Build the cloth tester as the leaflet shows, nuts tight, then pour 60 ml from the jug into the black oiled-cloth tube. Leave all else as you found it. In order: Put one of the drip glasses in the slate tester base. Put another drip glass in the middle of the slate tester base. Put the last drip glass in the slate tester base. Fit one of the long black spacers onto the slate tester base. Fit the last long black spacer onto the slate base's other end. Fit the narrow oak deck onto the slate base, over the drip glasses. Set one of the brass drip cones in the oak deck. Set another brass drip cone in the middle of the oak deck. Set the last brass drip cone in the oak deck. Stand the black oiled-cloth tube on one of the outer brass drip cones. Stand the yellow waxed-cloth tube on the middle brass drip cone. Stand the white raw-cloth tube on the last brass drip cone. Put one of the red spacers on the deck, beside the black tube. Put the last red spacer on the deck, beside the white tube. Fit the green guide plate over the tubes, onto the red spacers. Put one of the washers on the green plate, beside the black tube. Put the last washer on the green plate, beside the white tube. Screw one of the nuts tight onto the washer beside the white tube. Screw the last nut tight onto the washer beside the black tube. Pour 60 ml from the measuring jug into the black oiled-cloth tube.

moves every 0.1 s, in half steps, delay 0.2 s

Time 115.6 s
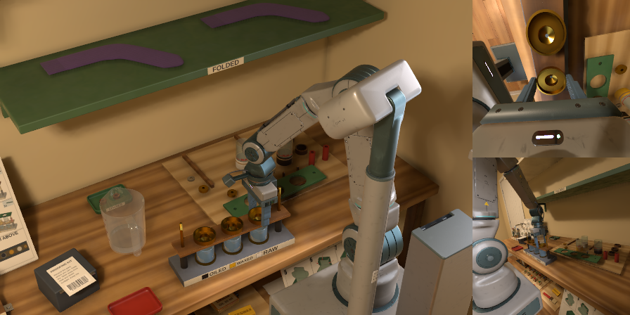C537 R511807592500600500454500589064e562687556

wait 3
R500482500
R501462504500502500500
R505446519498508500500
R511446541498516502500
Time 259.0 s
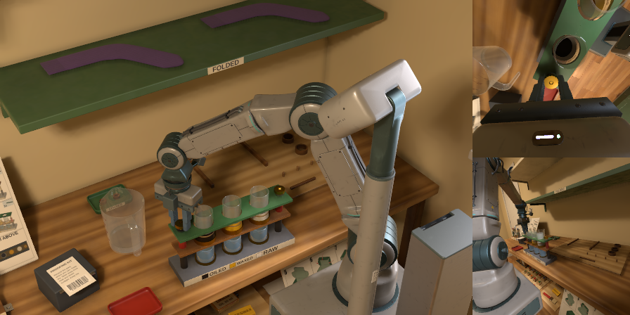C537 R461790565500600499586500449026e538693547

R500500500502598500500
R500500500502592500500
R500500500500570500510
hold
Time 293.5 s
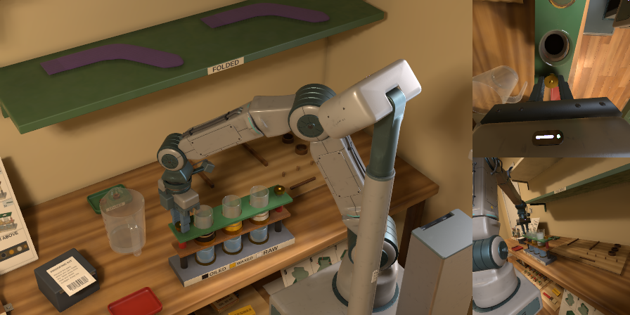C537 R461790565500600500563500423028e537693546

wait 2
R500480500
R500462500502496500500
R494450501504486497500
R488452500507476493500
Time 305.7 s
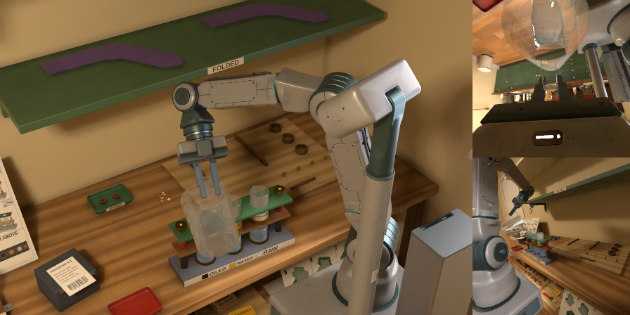C537 R482749545519570431596500527022e549689551

hold
hold
hold
hold
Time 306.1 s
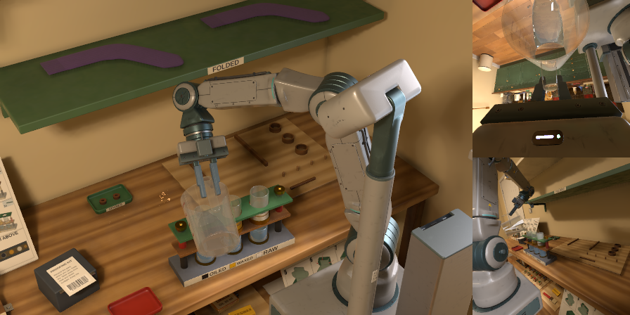C537 R482749545519570431596500527022e549689551

hold
hold
hold
hold
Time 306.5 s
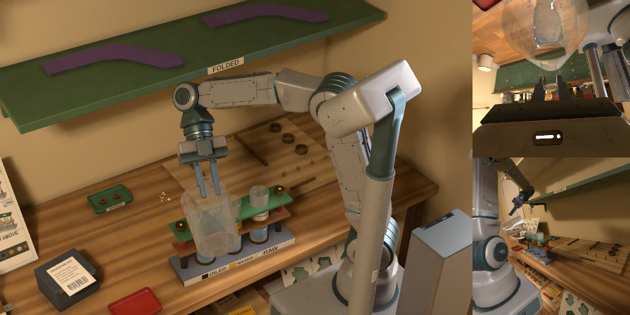C537 R482749545519570431596500527022e549689551

hold
hold
hold
R505506491509500503500
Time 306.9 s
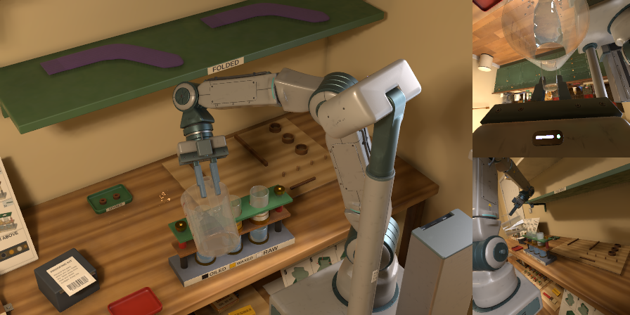C537 R482749545519570431596500527022e549689551

R507514481517500505500
R508520472523500506500
R508520474523500506500
R506516477521500507500
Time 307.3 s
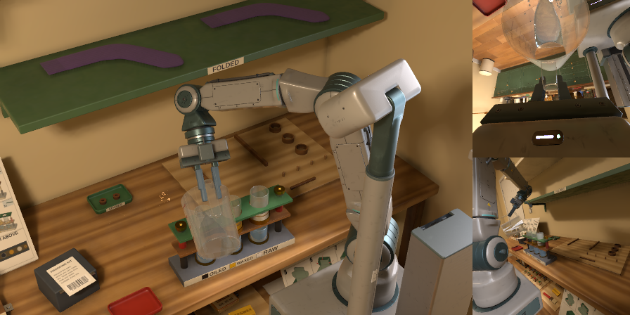C537 R483751543517575436596500527022e551688549

R507508479521500507500
R505500483519500505500
R504494487515500504500
R504490485513500504500
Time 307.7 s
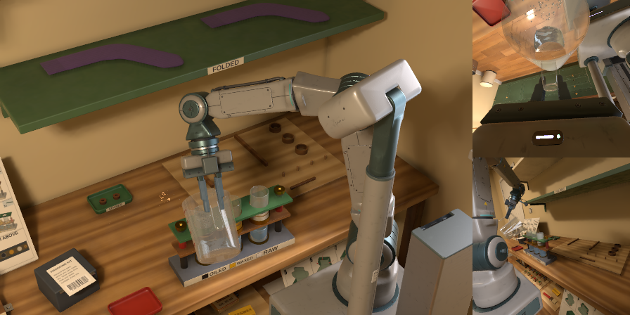C537 R484754538514586451596500527022e559686545

R505488483515500504500
R505486481519500505500
R505486483519500505500
R504488485515500506500
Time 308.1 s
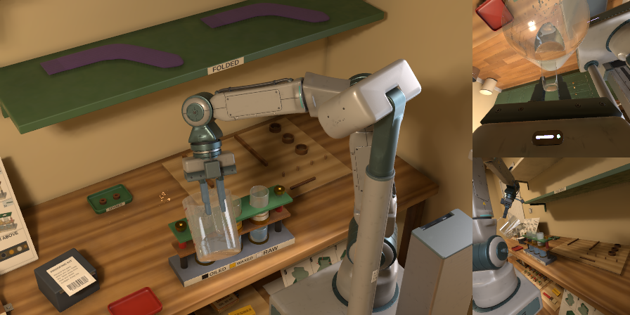C537 R485752535512590458596500526022e562686543

R504490489513500504500
R503492491509500503500
R501494494507500503500
hold
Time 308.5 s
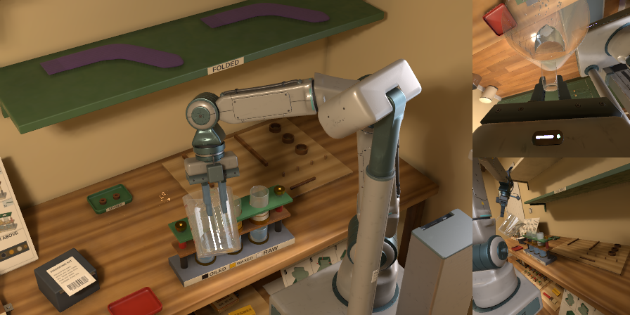C537 R486750532509595469596500527022e567685541

R502498500502500500500
hold
hold
hold
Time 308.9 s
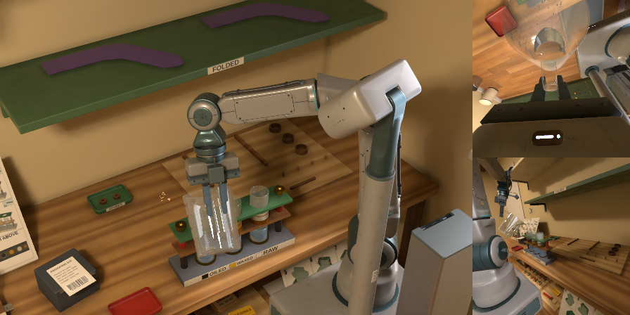C537 R486750532508595470596500526022e568685541

hold
hold
hold
R502500498504500501500
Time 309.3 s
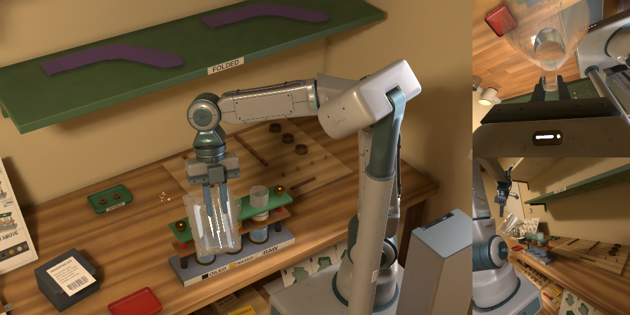C537 R486750532508595470596500526022e568685541

R501502494509500503500
R502502489511500502500
R502498489511500504500
R490484502511498504500
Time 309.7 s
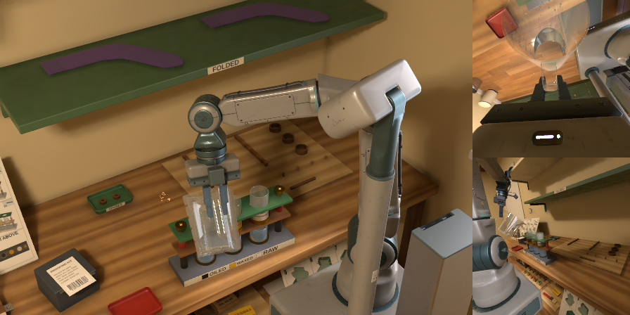C537 R486750531507596474596500526022e568685541

R475468520513498504500
R450464541519496505500
R432472556528494508500
R423484563534492511500
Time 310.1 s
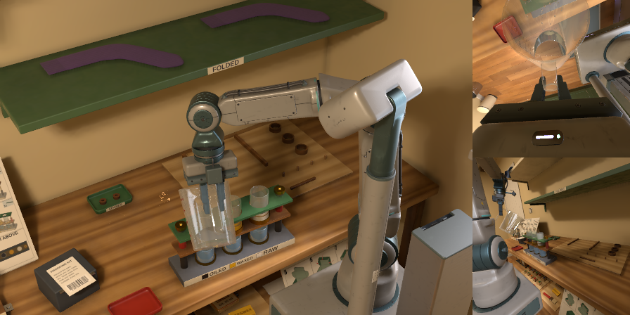C537 R483747532505598482596500527022e568685540

R422496566537492512500
R422514566537492512500
R423532563535492512500
R423552563533492513500
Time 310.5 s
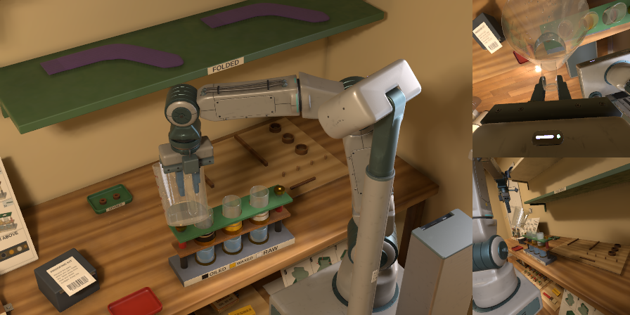C537 R468744545499600505595500532022e557686541

R425562561533494513500
R429572559531494513500e448516494
R430576554526492512500
R436578551522492511500
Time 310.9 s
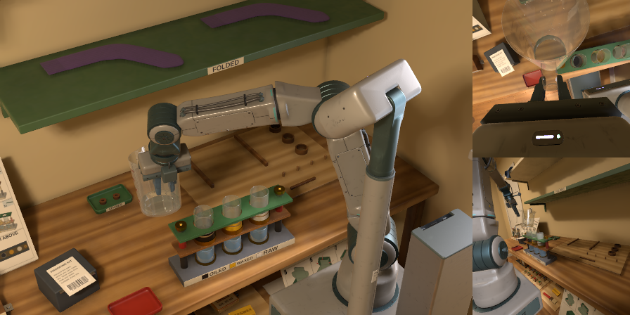C537 R452754558490596527593500536022e547689542

R438582551520494509500
R443586546515496508500
R446592541511494504500
R453596536509494503500
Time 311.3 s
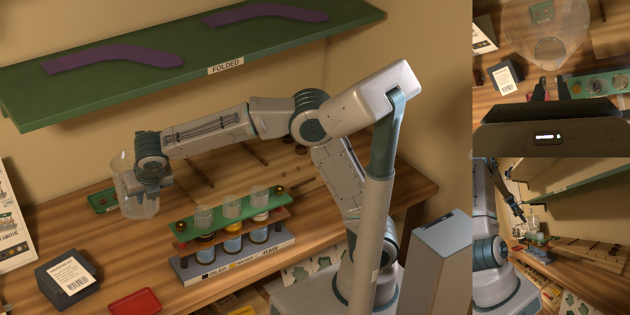C537 R439771568482590540591500541022e536693542

R463600533507496503500
R473600523
R482594513
R489580508
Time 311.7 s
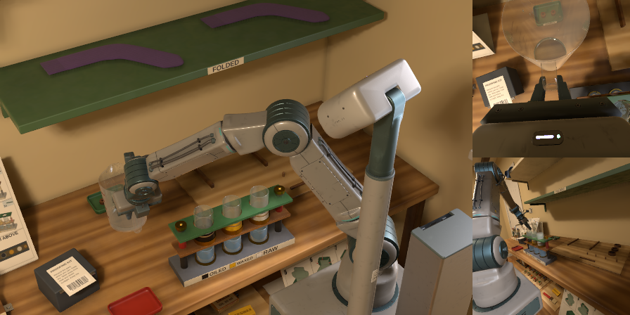C537 R430790575479587544590500544022e523701543

R496562503
R500542502
R502528502
R502522502
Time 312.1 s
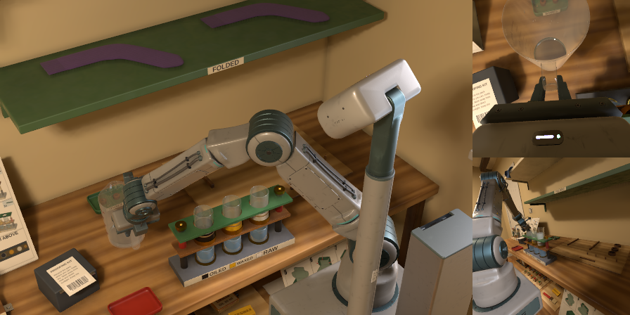C537 R428805576479587544590500544022e514707543

R502520500
R500514500502498502500
R500510500
hold
